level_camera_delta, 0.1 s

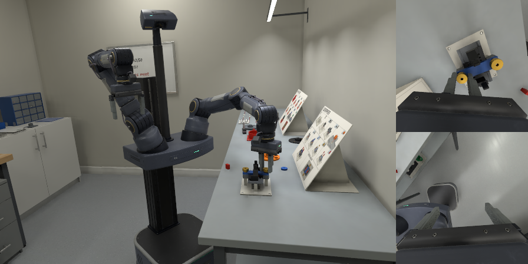R -292 182 1092, 0 100 0, -78 0 -63, 110. L 250 430 1028, 0 100 0, -74 0 67, 25. Base. Camera 511, -1 25 97, 100 6 0

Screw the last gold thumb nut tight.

R500500500500500500500 L500500500500560500494 B500500500
